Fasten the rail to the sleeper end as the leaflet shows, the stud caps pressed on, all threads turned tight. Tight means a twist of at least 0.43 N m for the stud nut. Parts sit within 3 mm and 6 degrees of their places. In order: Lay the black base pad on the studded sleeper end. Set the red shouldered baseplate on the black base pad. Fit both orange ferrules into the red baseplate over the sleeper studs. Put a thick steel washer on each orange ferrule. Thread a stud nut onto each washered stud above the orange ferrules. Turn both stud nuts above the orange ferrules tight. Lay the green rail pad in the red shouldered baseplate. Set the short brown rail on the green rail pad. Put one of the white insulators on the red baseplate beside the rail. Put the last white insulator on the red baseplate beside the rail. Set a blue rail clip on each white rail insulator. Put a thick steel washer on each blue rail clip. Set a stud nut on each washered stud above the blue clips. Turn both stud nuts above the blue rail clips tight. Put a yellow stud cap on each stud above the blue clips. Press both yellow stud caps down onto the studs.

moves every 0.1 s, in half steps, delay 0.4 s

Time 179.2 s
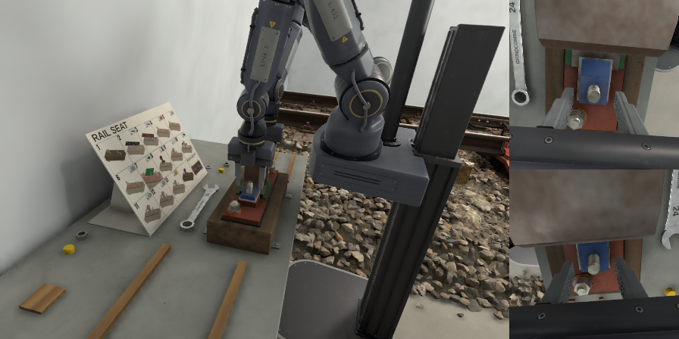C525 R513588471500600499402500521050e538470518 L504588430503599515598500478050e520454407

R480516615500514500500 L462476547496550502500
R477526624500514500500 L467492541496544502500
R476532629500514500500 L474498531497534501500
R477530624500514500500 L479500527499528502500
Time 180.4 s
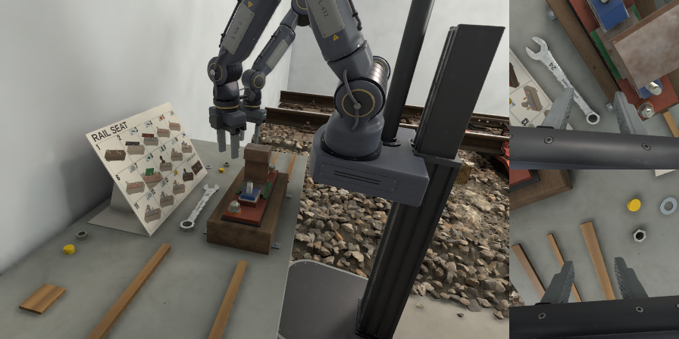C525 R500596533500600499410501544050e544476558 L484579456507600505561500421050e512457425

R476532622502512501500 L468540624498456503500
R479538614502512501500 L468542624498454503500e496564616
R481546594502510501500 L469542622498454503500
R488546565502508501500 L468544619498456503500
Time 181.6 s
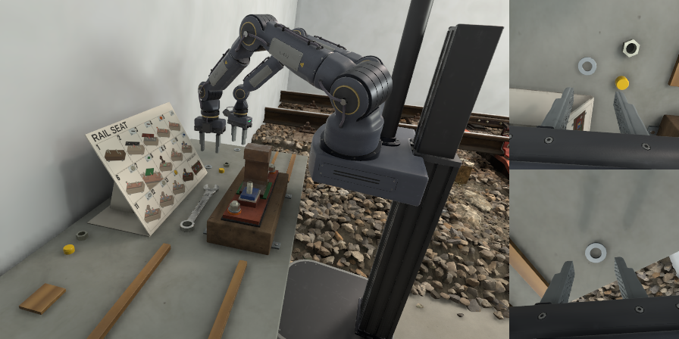C525 R490617585500600500421500561050e546503579 L464610528501600499599499484050e504504484

hold
hold
hold
hold
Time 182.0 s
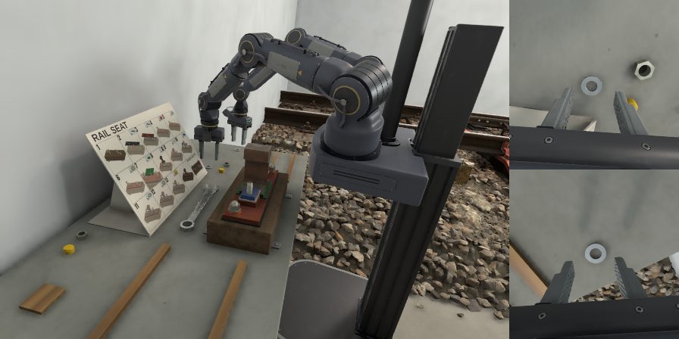C525 R490617585500600500420500561050e546502579 L463617530500600500599500487050e504508485

R500496496 L501498494
hold
L500498496
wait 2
R501512498 L499512497
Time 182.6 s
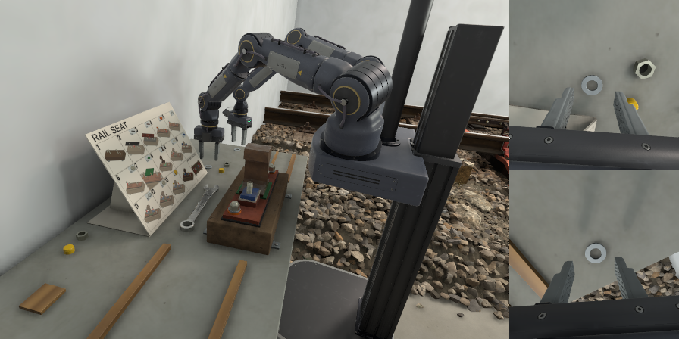C525 R490616585500600500420500561050e546502579 L463617529500600500599500487050e504508485

R498528499 L498526499
R498538499 L497536501
R497536501 L497534501
R498528499 L501530498
R499518497 L501520498
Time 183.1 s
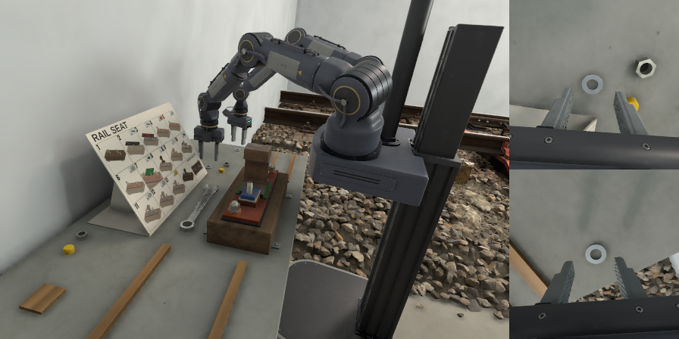C525 R490618585500600500420500561050e545505579 L462618529500600500599500487050e503510485

R501506498
L501500498
hold
R501500498500500500460 L501500498502500501460
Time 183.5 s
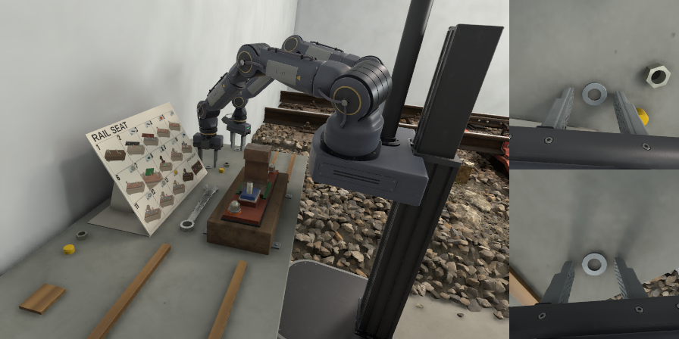C525 R489626585500600500420500561050e543510578 L462625530501600500599499487050e503517485

R501500498500500500460 L501500498502500501460
R501500498500500500460 L501500498500500500460
R501500498500500500460
R501500498500500500471 L501500498500500500462
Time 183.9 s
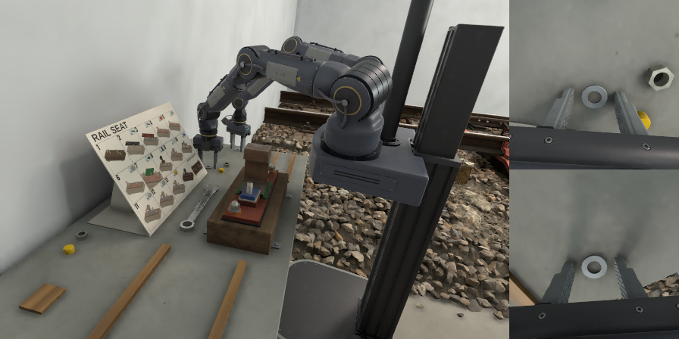C525 R489626585500600500421500561050e543510578 L462626530500600500599500487050e503516485

hold
hold
hold
hold
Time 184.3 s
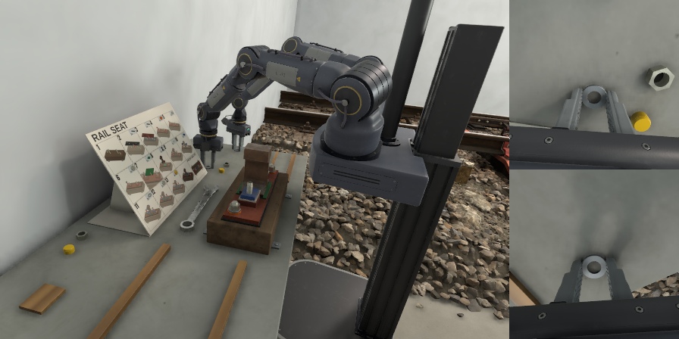C525 R489626585500600500421500561029e543510578 L462626530500600500599500487029e503517485

hold
R501486498 L501486498
R502472497 L502470497
R503458495e512476507 L504452498
R507452493e516466505 L510442495
R518438486 L524420489
R529430476 L540404480
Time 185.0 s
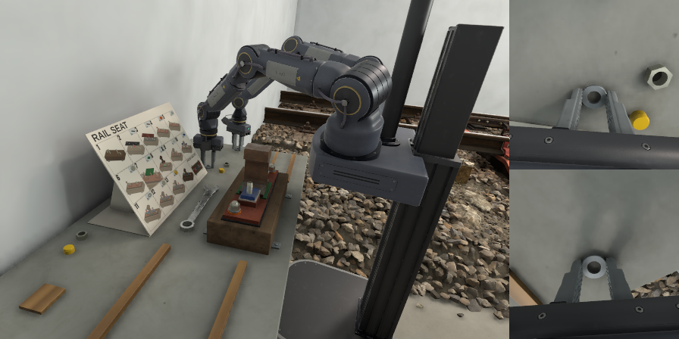C525 R489624585500600500421500561029e544508579 L462623530500600500599500487029e503514485

R532434471500498500500 L562394473
R532448471 L580400465500498500500
R529464476 L580420465
R525472478 L571438469
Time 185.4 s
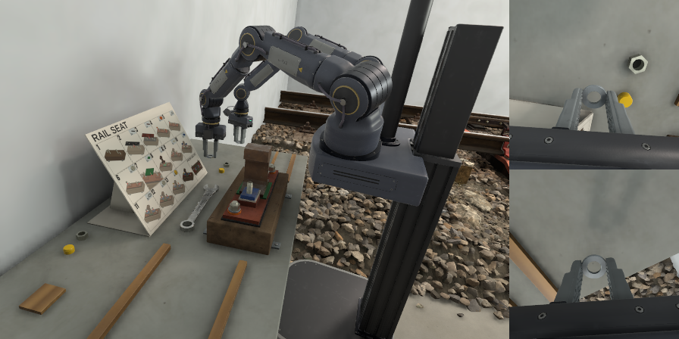C525 R492612582500600500421500561029e548497579 L467608528500600500599500487029e506497483

R531470472500498500500 L553470476e533458492
R537470467 L531496484e517486503
R531484472 L514504492
R522500480
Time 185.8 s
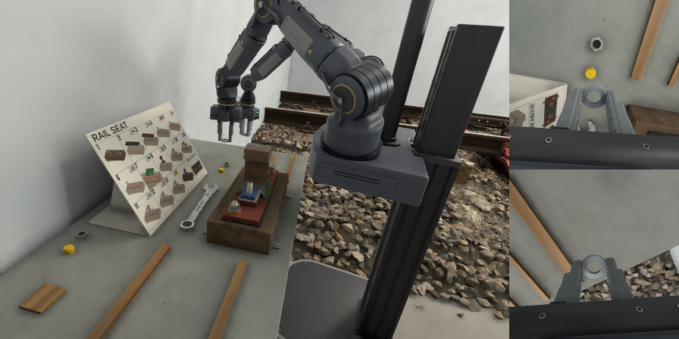C525 R498603577500600500420500560029e552487577 L482590521499600501599501488029e515475477

hold
hold
R501498498 L502500497
hold
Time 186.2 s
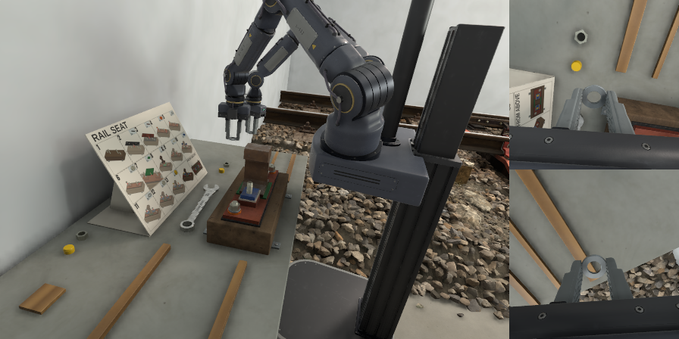C525 R504600572500600500420500559029e555481576 L486590520500600500599500488029e518473477

hold
L501498498 B500506500
B500517500
B500529500
B499540500
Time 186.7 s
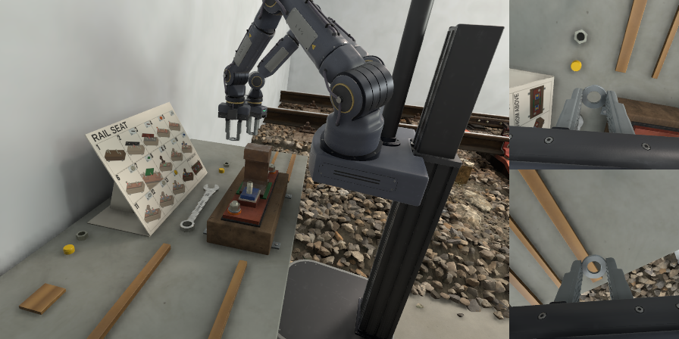C525 R505600572500600500420500559029e555481576 L487590519500600500599500488029e518473477

B499550500
R502498497 B499558500
B500563500
B499566500
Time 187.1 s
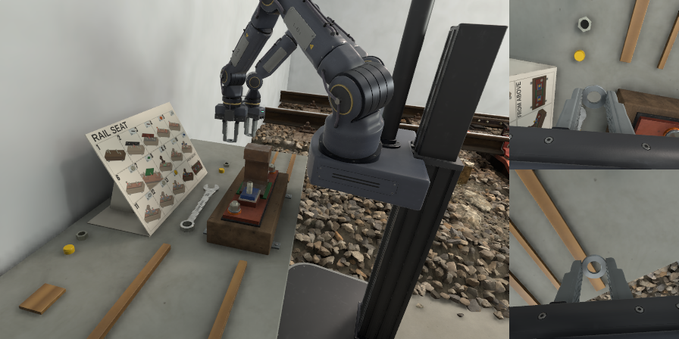C525 R501600562500600499420500559029e551481565 L482590510500600500599500488029e514472467

B499567500
B499566501
B499562501
B499555500
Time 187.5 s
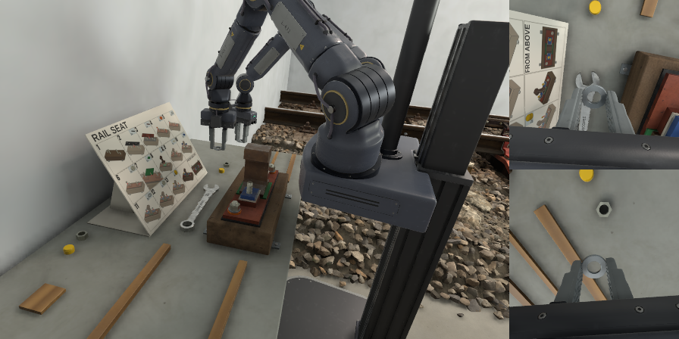C525 R491600538500600500420500559029e541481542 L473590485500600500599500488029e504472443

B500548500
B500538500
B500527500
B500515500
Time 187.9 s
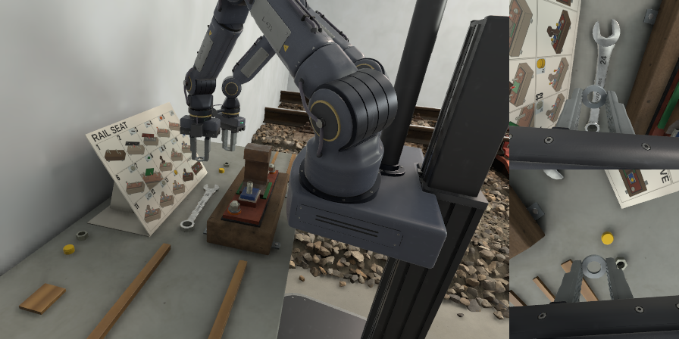C525 R481600513500600500420500559029e531481517 L463590461500600501599500488029e494473419

hold
hold
hold
hold
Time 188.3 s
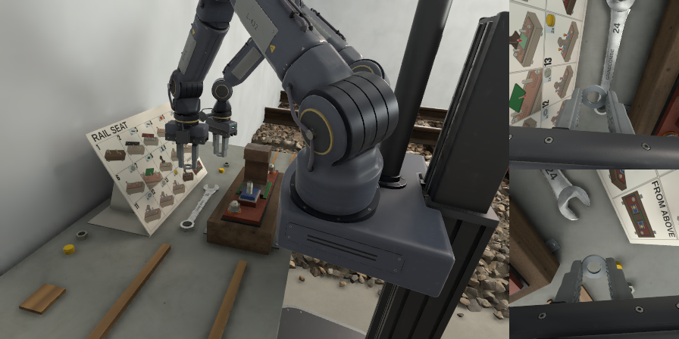C525 R476600501500600500420500559029e526481506 L458590449500600501599500488029e489473407

hold
hold
hold
R506478494 L508480495
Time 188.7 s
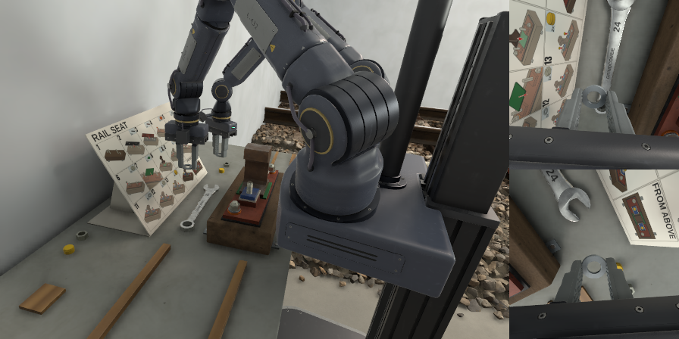C525 R476600502500600500420500559029e526481506 L458590450500600500599500488029e490473407

R513456487 L520462491
R532436471500498500500 L545446481500498500500
R555430454 L571446469500496500500
R574430438500496500500 L595450460500496500500
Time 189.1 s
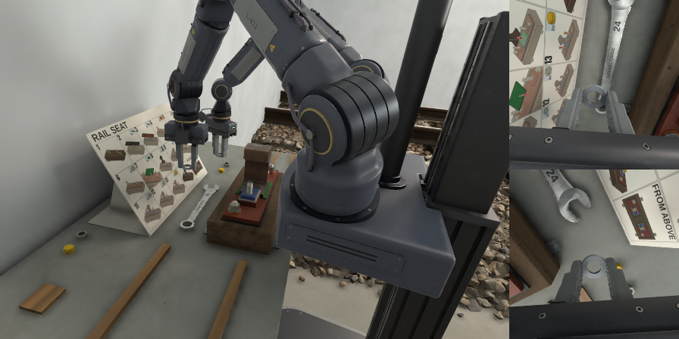C525 R477599502500600500420500559029e527480505 L458589449500600500599500488029e490472407

R586438426 L608458454498496499500
R592442421501496498500 L615462451498496499500
R592444421501494498500 L615466451500496500500
R585454428 L606478455500496500500
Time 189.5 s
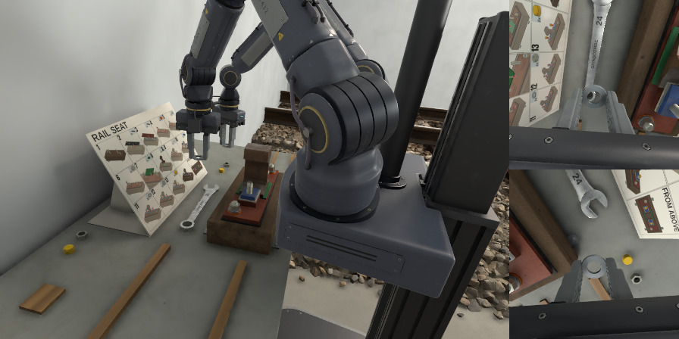C525 R487585493499600500419500558029e537466500 L472578444500600501600500490029e500459400

R574470438498496499500 L587492462498496499500
R552492455 L561508474e533490500
R531510472 L533518485501498498500e517502511
R513512487 L513514494e504504512
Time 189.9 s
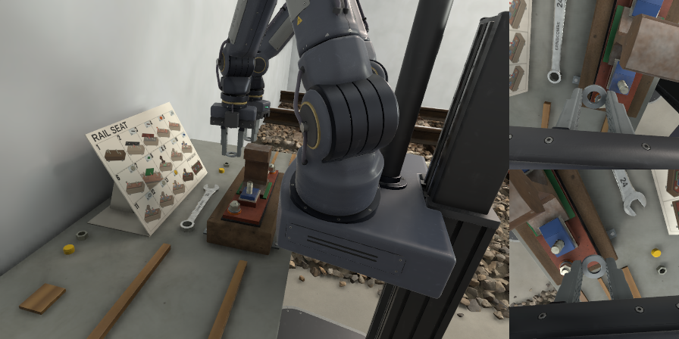C525 R506574477499600501417499555029e551453492 L496572434499600500600501493029e514449393

Le500502504
L503498499500500500500
hold
R503502499 L501502498
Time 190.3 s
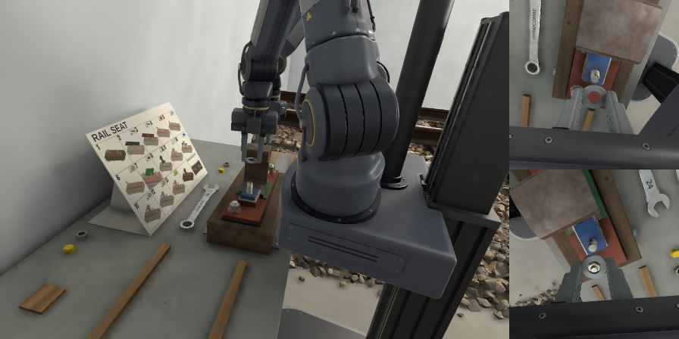C525 R513574471500600500416500554029e553451489 L504574431500600500600500495029e519448393

R503522499 L499522497
R501544498 L499544497
R501558498 L501558498
R501558498 L501558498
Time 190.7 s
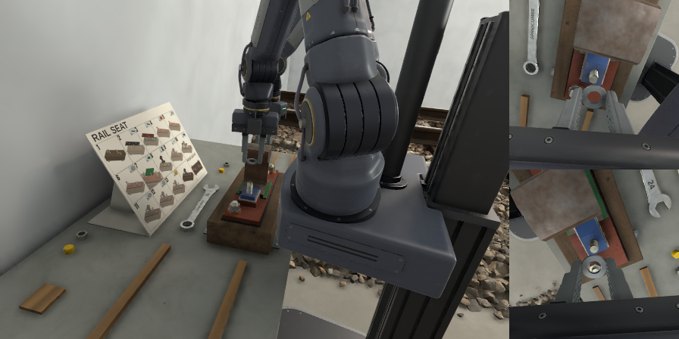C525 R513574471500600500416500554029e553451489 L504574431500600500600500495029e519448394

R504546498 L502548497
R502534497 L501534498
R502532497 L501532498
R499536497e456524491 L501536498
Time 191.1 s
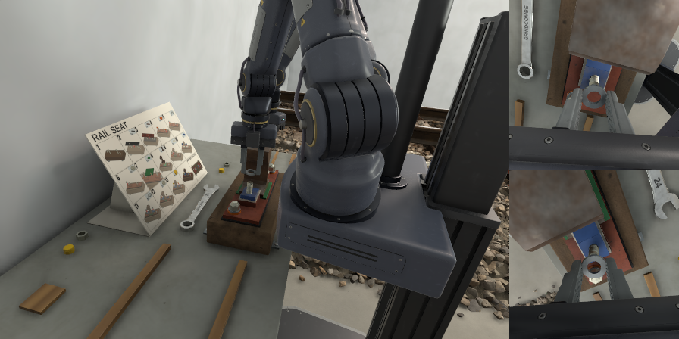C525 R513585471500600500416500554029e541456490 L504585431500600500600500495029e515454403

R500534500 L501534498
R501526498 L501528498
R501514498
L501504498
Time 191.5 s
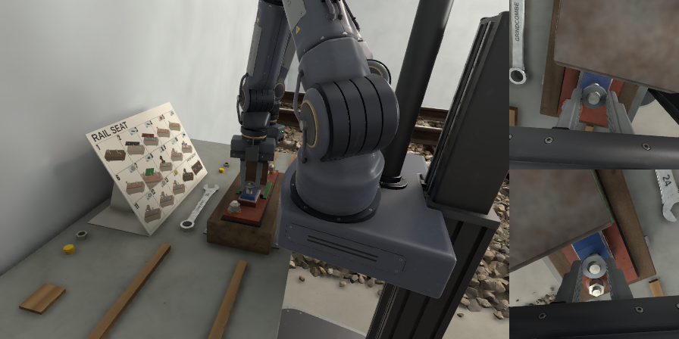C525 R513593471500600500416500554029e532460488 L504593431500600500600500495029e513460409

L501500498
hold
R501500498500500500513 L501500498500500500513
hold
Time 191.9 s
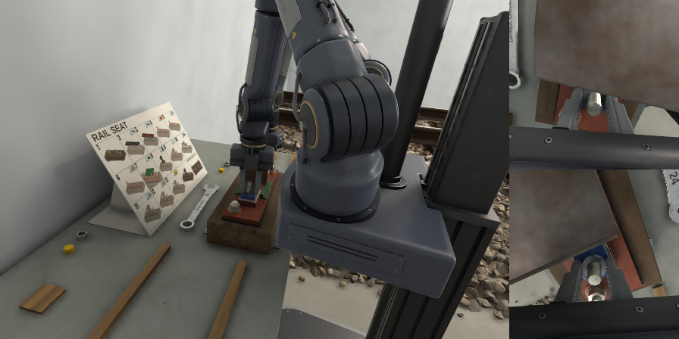C525 R513597471500600500416500554029e527463486 L504597431500600500600500495029e512462412

hold
hold
hold
hold
R501496498 L501496498
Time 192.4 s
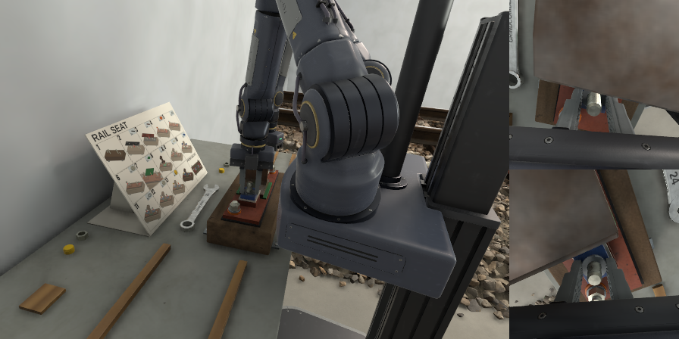C525 R513597471500600500416500554037e527463486 L504597431500600500600500495029e512462412

R501478498 L501480498
R501458498 L501460498
R504448498 L501448498
R501448498 L500448496
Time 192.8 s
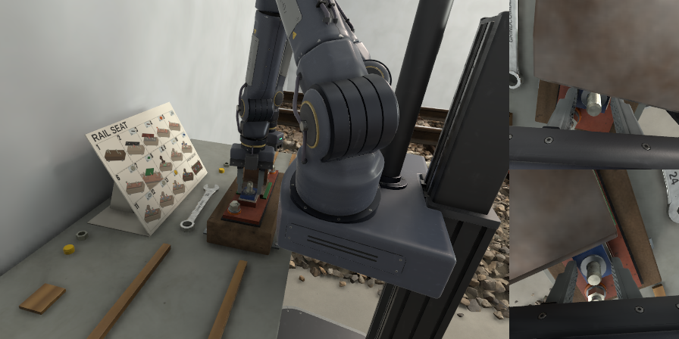C525 R513597471500600500416500554042e527463486 L504597431500600500600500495042e512462412

R496456507500498500500 L493454493
R489468521500496500500 L481464488500502500500
R476488551500492500500 L454480476502506501500
R462508576500488500500 L426496463503510499500
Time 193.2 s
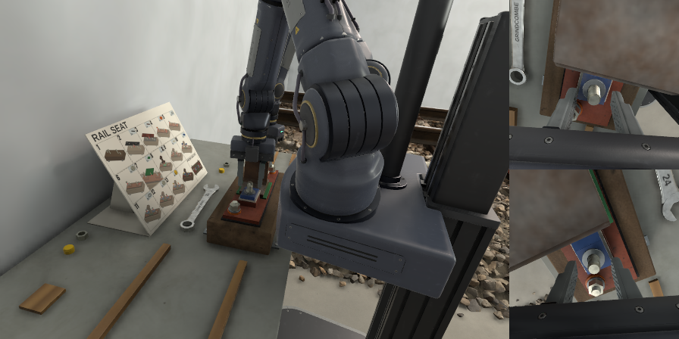C525 R514589471500600500416500554042e539457490 L504589431500600500600500495042e514455404

R453528595500486500500 L401512450503512499500
R447538604502484501500 L393524445503512499500
R448544607502484501500 L391530444504512500500
R449544609502484501500 L389532443504512500500
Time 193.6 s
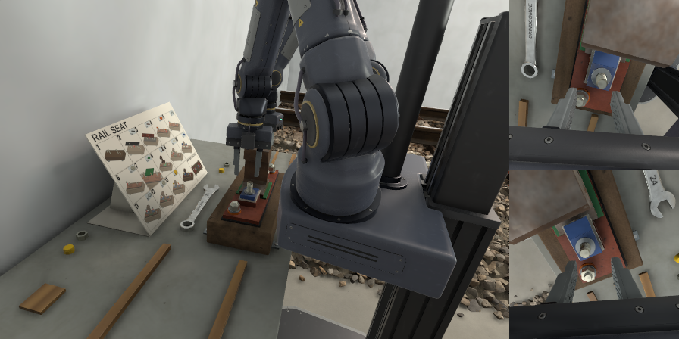C525 R510584478500600500414500551042e545458496 L498583427500600501600500492042e508453396

R449542605502484501500 L393530445504512500500
R447544608502482501500 L389530443504512500500
R448546607500484500500 L390530446504512500500
R450550603502484501500 L388532449503510499500
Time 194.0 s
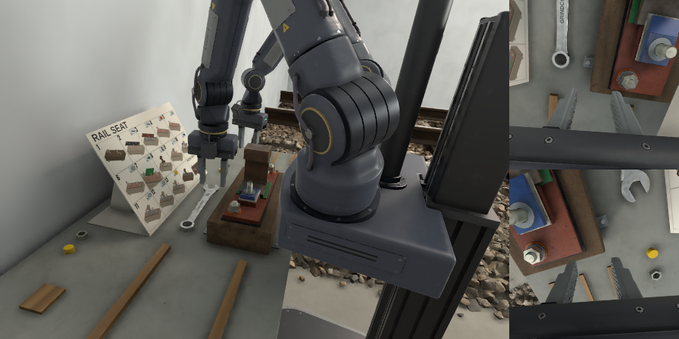C525 R499592500500600500409500541042e542470508 L475588416501600504599500483042e489458386

R458556587502486501500 L385530461503506499500e441558459
R468558563502490501500 L382528478504500500500
R481550538502494501500 L377526497507494500500
R490536515 L378524511507490500500
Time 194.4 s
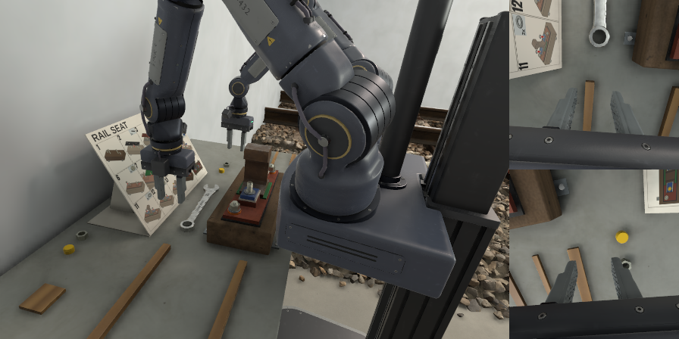C525 R487602524500600499405501530042e539487519 L451594405502600506597500475042e473468372

R498518503 L379526521507488500500
L384530527507486500500
R501498498 L404540522506486501500
L427548518503490502500
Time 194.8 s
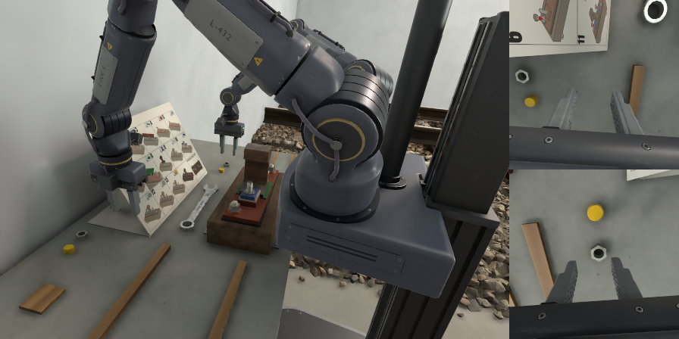C525 R481613535500600500403500523042e535500522 L425601402503599510597499476042e462483367

L458546511503494502500
L482536506
L496518502
L499504502
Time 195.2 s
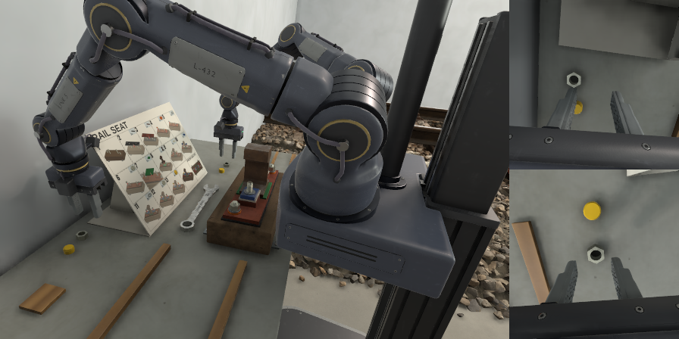C525 R481615536500600500403500523042e535501522 L403609406503599514599499485042e455503370

hold
hold
hold
hold
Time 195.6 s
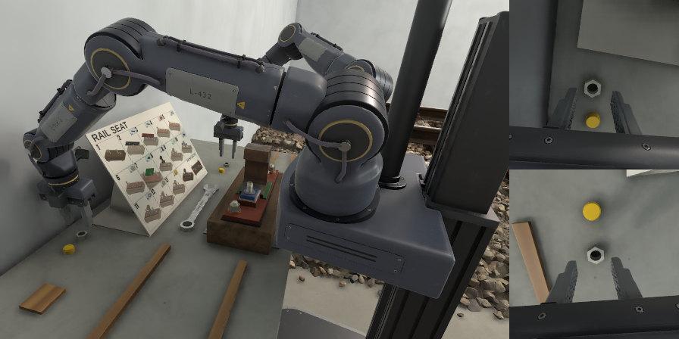C525 R481615536500600500403500523042e535500522 L399615408502599516599500486042e454509371

R501498498 L503498499
L504498500
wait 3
R500512500 L500512500500498500500
R498528499 L498528499
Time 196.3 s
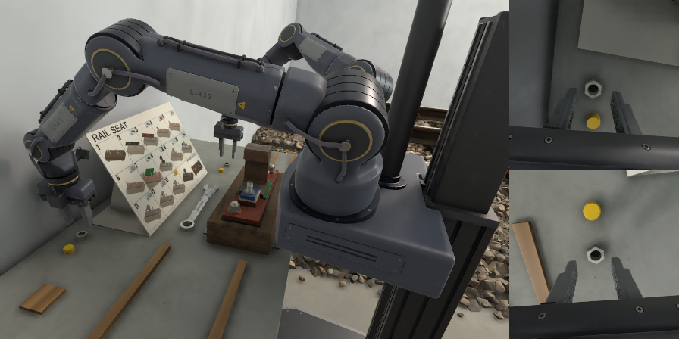C525 R481615536500600500403500523042e535501522 L399615408502599515599500486042e454509371

R498536499 L499538497
R498536499 L499536497500498500500
R501530498 L501528498
R501522498 L501522498
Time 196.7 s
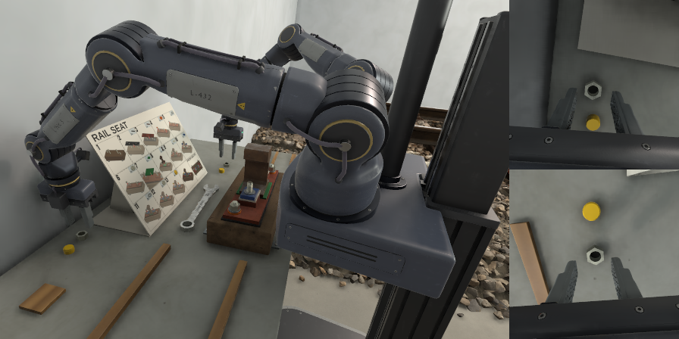C525 R481618536500600500403500523042e534503522 L399618408502599515599500487042e454512372

R501510498 L501510498
hold
L501498498
R501498498500500500460 L501498498500500500460
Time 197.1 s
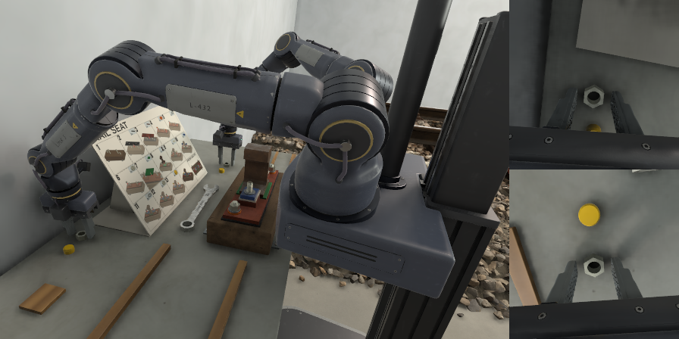C525 R480625536500600500403500523042e532508522 L398625408502599515599500488042e453518372

R501498498500500500460 L503498499500500500460
R501498498500500500460 L503498499500500500460
hold
R501498498500500500468 L501498498500500500468
hold
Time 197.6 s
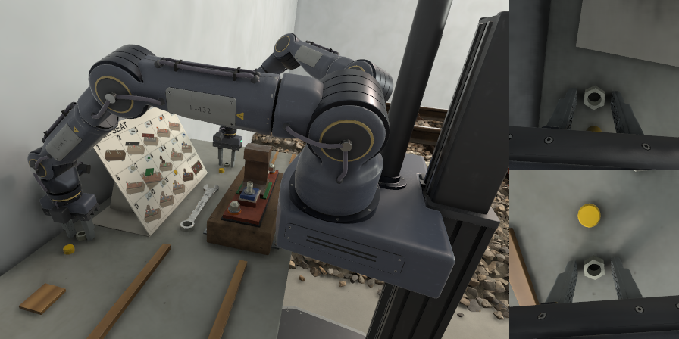C525 R480625536500600500403500523042e532509522 L398625408502599515599500488042e453518372

hold
hold
hold
hold
R503484499 L501484498
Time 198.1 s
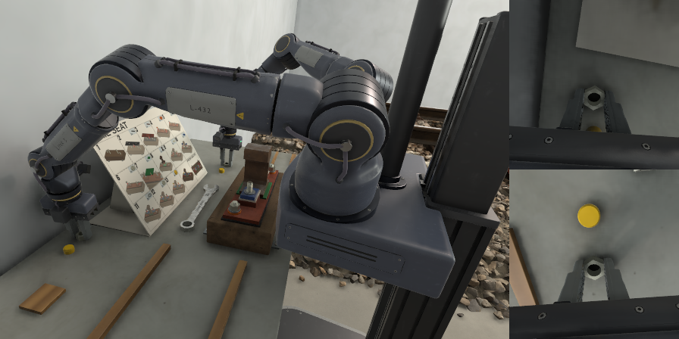C525 R480625535500600500403500523023e532509522 L398625408502599515599500488023e453518373

R503468499 L503470499
R503452495 L506456499502502501500
R508444484 L517450496500504500500
R520428461 L540440489500508500500
R533416436 L569434484500514500500
R544418414e530408474 L598440479500520500500
R550424401 L617450479501524498500
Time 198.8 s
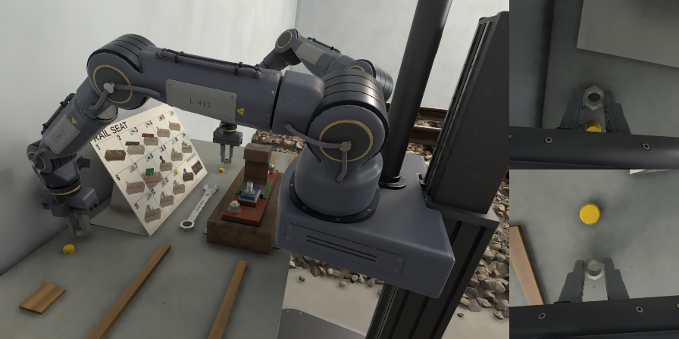C525 R481618535500600500403500523023e534501522 L399619408502599516599500487023e454510371

R554428395 L623458480501524498500
R555430393498498499500 L626458487501522498500
R554432395 L625458500498516499500
R554430395 L624454513498508499500e551428520
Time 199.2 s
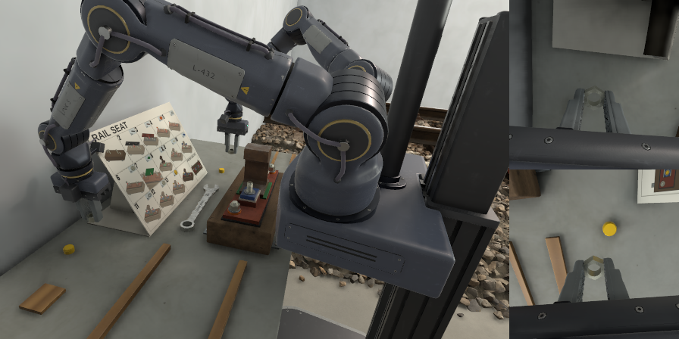C525 R488602521500600500403500523023e540481516 L415606404503599515597501476023e459488365

R555428393 L620452530e557432533
R554430395 L616450541501496498500
R551442400 L614448547499492497500
R543458411 L613448549499490497500
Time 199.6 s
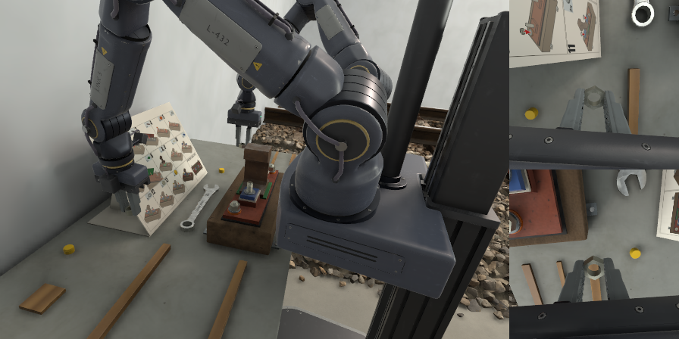C525 R499587499500600500403500522023e547464505 L441597403505599515593501463023e469472364

R530484441 L609450549500490500500
R517504466 L608450550500490500500
R508510484 L609450551500490500500
R503504492 L610452550501492498500
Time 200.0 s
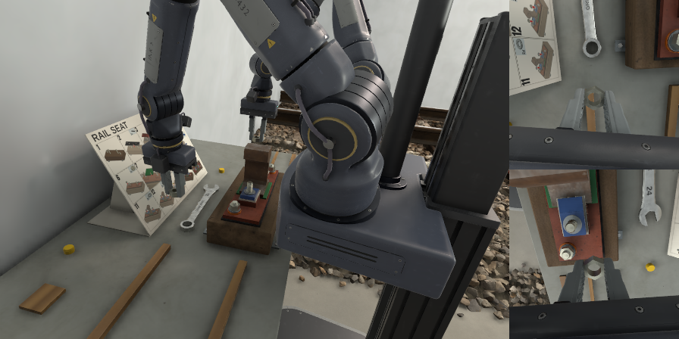C525 R510574477500600500403500522023e556453494 L465587412505599515594500466023e483458372

L604462546501492498500
L587478538501492498500
L559498527
L531512515500498500500
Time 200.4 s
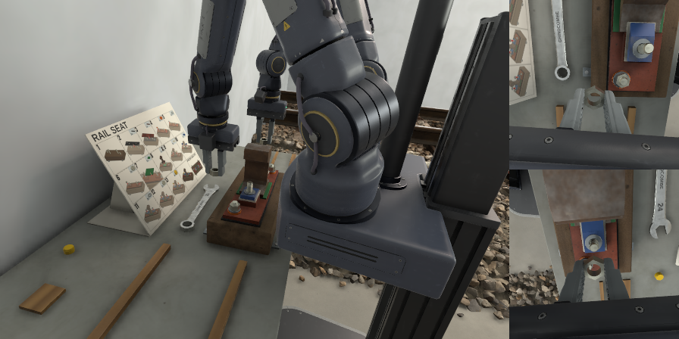C525 R513574471501600500403501523023e554453493 L488576423504599515596501474023e501449379

L513512506
L504504500
hold
hold
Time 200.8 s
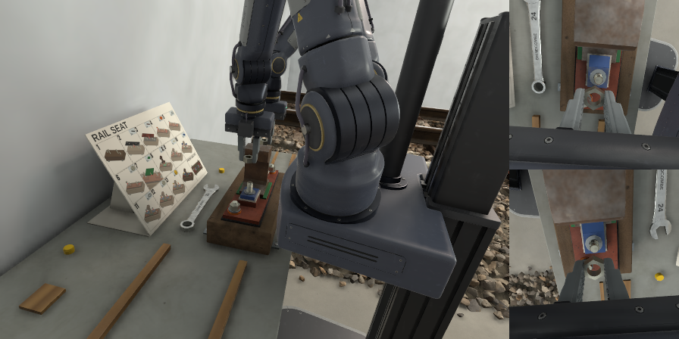C525 R513574471500600500403500522023e554453493 L504573430503599516597500478023e510447385

hold
hold
R501516498 L501516498
R502536497 L501536498
R502552497 L501550498
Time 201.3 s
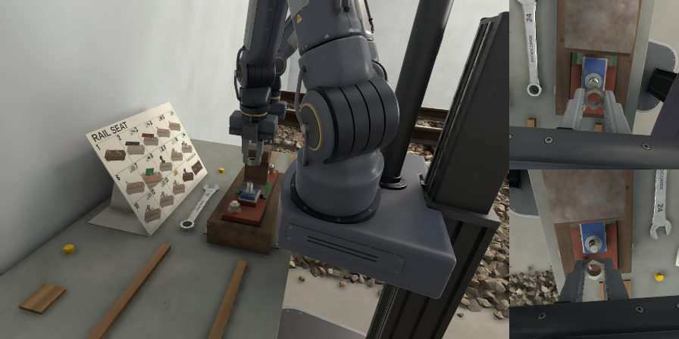C525 R513574471500600500403500522023e554453493 L504574431503599515598500478023e510447386

R501554498501500503500 L501552498
R501544498 L501544498
R502532497 L501534498
R501524498 L501526498
